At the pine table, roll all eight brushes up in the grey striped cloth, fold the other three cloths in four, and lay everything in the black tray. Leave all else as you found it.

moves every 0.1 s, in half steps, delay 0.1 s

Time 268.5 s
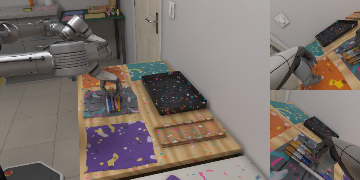C530 R463646499500600500597500523022t515532634i525570635m507570636r489570631e446562412 L447622558501600495403500478040t514477634i525421635m506421635r489421631e358590616

R499482496i500502500r500502500 L502510470
R500474494t500497500i500502500m500503500r500502500 L505520453
R502470493i500502500r500502500 L507528441
R502470493t500498500i500502500m500502500r500502500 L509536434
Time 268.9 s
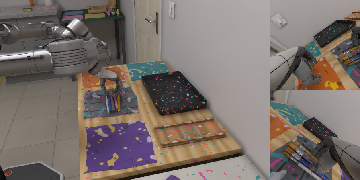C530 R464641498500600500597500523027t515529634i525572635m507572635r489573631e445559411 L448627550501600495403500478040t514477634i525421635m506421635r489421631e365595612

R502476493t500498500i500502500m500502500r500502500 L510538435
R506488489i500502500r500502500 L508536445e536532468
R512496483t500498500i500502500m500502500r500502500 L504532458
R517498478 L502528473
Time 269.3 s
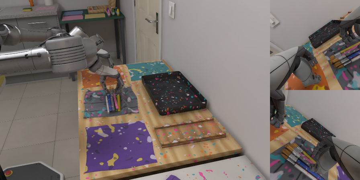C530 R465638497500600500597500523030t515527634i525574635m507574635r489575631e445558409 L450634539501600495403500478040t514477634i525421635m506421635r489421631e372601607

R523500472501500499500t500498500i500502500r500501500 L500524486
R530500468m500501500r500501500 L499522493503500500500
R535500464m500501500r500501500 L500520494506500500500
R535498461r500501500 L500518494506502500500
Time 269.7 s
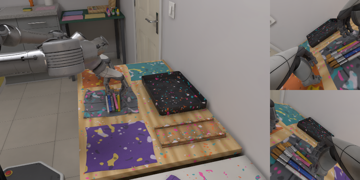C530 R471639491501600500597499523034t515526634i525576635m507576635r489576631e445558404 L451639537501600497403500478040t514477634i525421635m506421635r489421631e373605604

R535500461503500500500t500499500i500501500m500502500r500501500 L499518493507502502500
R533500463r500501500 L500516494507500502500
R532500464t500498500i500502500r500502500 L500516494507500502500
R530498468500502500500 L499518496506500500500
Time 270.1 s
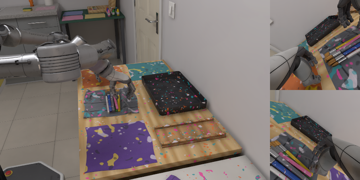C530 R478639484500600502597499523036t514525634i525577635m507577635r489577631e443558396 L451643536500600501402500478040t514477634i525421635m506421635r489421631e375607602

R525498474t500498500m500501500 L499518496506500500500
R517500481 L499518496
R510500487501500499500 L499516496503500500500
R504498493 L499516496
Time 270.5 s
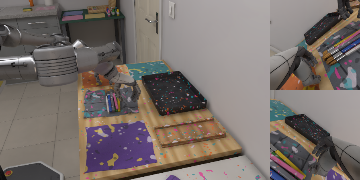C530 R484639479500600502598499522039t514523634i525578635m507578635r489579631e442558392 L451647535499600505402500478040t514477634i525421635m506421635r489421631e376609600

L499516493
L500510492
L500502489
L502498487
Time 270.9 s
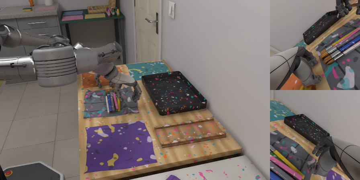C530 R484639478501600502598499522039t514523634i525578635m507579635r489579631e442558391 L452650534499600505402500478040t514477634i525421635m506421635r489421631e376611599

L500498486
L500498483
L502498482
L503498483e516496490
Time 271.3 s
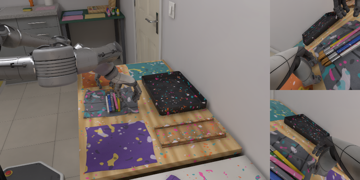C530 R484639478501600502598499522039t514523634i525578635m507579635r489579631e442558391 L452650531499600505402500478040t514477634i525421635m506421635r489421631e378612597

L500498486e514494492
L500498489e509500492
L499498493
L499498496
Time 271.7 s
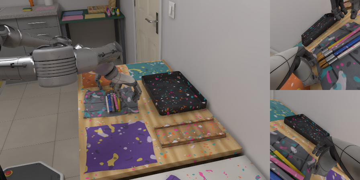C530 R484639478501600502598499522039t514523634i525578635m507579635r489579631e442558391 L453650528499600505402500478040t514477634i525421635m506421635r489421631e381612595

hold
hold
hold
hold
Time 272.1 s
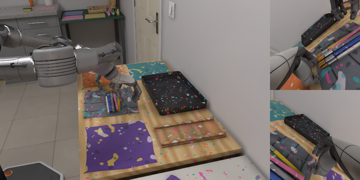C530 R484639478501600502598499522039t514523634i525578635m507579635r489579631e442558391 L453650528499600505402500478040t514477634i525421635m506421635r489421631e381612595

hold
L499498501
hold
hold
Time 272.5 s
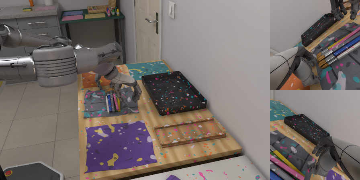C530 R484639478501600502598499522039t514523634i525578635m507579635r489579631e442558391 L453650528499600505402500478040t514477634i525421635m506421635r489421631e381612595

L497498500
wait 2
L497496503
L497492506
L497486506
L497480506
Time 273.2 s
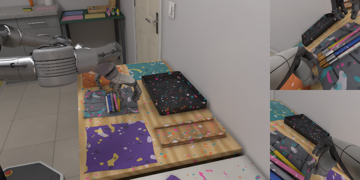C530 R484639478501600502598499522039t514523634i525578635m507579635r489579631e442558391 L453650529499600505402500478040t514477634i525421635m506421635r489421631e380611596

L501470504
L508462500
L516462499
L523468498t500499500i500501500m500501500r500501500
